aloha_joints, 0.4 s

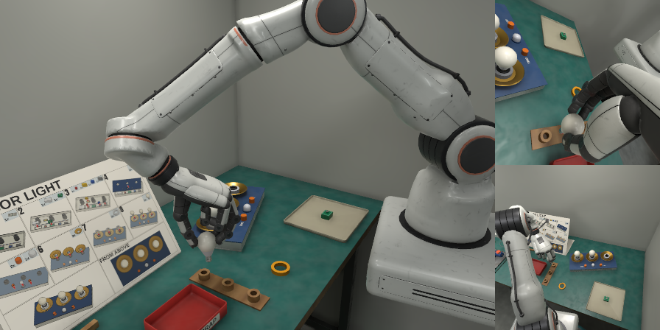R joints -26 42 84 -47 109 130, 539 160 129, -1 -2 -100, -70 -72 2, 34, tips 21 36 176, 33 92 178, 9 92 177, -14 61 79, -31 59 72. Torso joints 576. Base. Camera 151 775 594, 39 -84 -37, -91 -41 -1
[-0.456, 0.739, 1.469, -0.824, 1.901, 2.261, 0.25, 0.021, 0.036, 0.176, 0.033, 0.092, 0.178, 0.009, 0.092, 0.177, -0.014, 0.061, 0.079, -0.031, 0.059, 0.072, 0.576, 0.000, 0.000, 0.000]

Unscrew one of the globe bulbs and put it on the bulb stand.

[-0.450, 0.748, 1.475, -0.789, 1.862, 2.289, 0.15, 0.022, 0.053, 0.172, 0.032, 0.083, 0.176, 0.009, 0.084, 0.174, -0.014, 0.061, 0.079, -0.030, 0.059, 0.072, 0.576, 0.000, 0.000, 0.000]
